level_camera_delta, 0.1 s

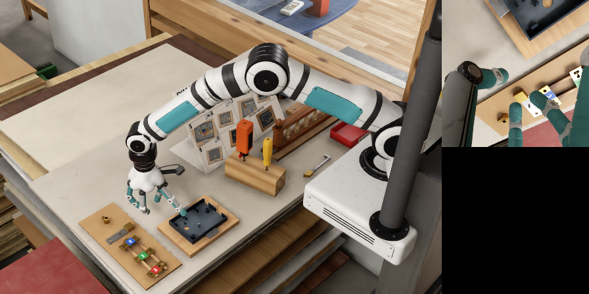R -214 1206 1180, 1 100 0, -72 1 -70, 39, tips 0 -27 147, 113 -37 129, 16 22 147, -16 22 147, -113 -37 129. Base. Camera 1303, 0 64 77, 100 0 0

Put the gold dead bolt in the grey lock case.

R500500500500500500501t500500500i501501500m500500500r500500500l499501500 B514542500
